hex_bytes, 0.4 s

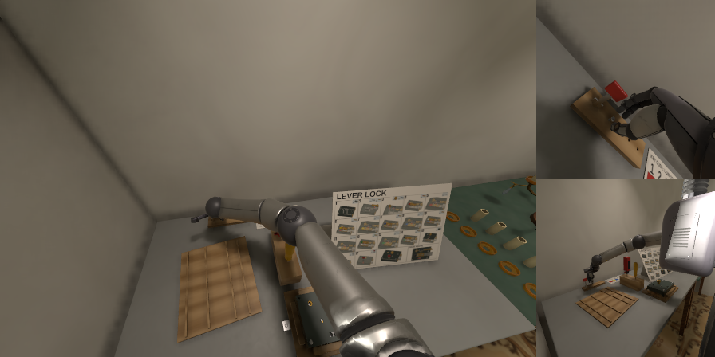R -198 643 458, 0 100 0, -17 0 98, 17, tips 12 25 105, 20 54 105, 5 54 105, -8 34 56. Base. Camera 1512, 0 68 73, 100 0 0

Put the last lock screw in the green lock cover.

816805864800800800CAC800800800800800800800800800800800800800800800
